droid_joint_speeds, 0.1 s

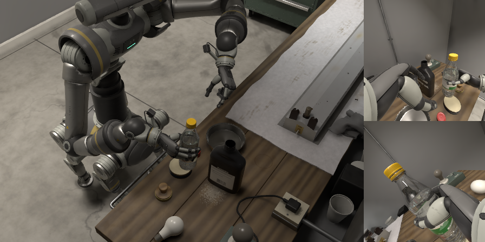R joints 35 31 -3 124 32 -48 91, 671 -187 174, 56 81 -18, 82 -57 -1, 45, tips 12 14 105, 18 73 106, 3 71 105, -10 74 102, -23 82 89. L joints 123 37 -90 104 88 -40 63, 648 -48 250, -16 -61 -78, -93 35 -9, 36, tips 12 -6 104, 12 -73 105, 5 -36 63, -8 -34 55, -18 -33 50. Torso joints 177. Camera 1106 -824 1106, -41 54 -73, 79 61 1

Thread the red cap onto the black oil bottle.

[0.18, 0.17, 0.08, -0.43, 0.16, 0.15, -0.14, 0.62, 0.000, 0.000, 0.000, 0.000, 0.000, 0.000, 0.000, 0.000, 0.000, 0.000, 0.000, 0.000, 0.000, 0.000, 0.000, 0.19, -0.10, -0.23, 0.32, -0.86, -0.15, 0.42, 0.52, -0.001, 0.014, 0.000, 0.000, 0.000, 0.000, 0.000, 0.000, 0.000, 0.000, 0.000, 0.000, 0.000, 0.000, 0.000, -0.005]
